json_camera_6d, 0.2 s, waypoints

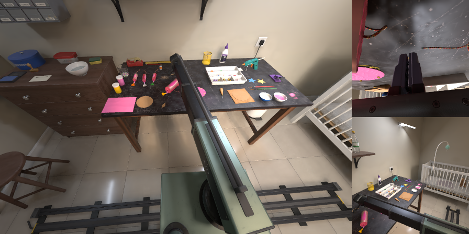R 76 -321 980, 44 52 73, -9 -78 62, 2. Base. Camera 603, 0 -62 -78
{"arm": {"position": [0.076, -0.321, 0.980], "rotation": [-0.892, 0.336, 0.301, -0.087, -0.782, 0.617], "gripper": 0.002}, "base": [0.000, 0.000, 0.000]}

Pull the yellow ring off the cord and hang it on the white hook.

{"arm": {"position": [0.076, -0.319, 0.970], "rotation": [-0.855, 0.376, 0.358, -0.087, -0.783, 0.616], "gripper": 0.000}, "base": [0.000, 0.000, 0.000]}
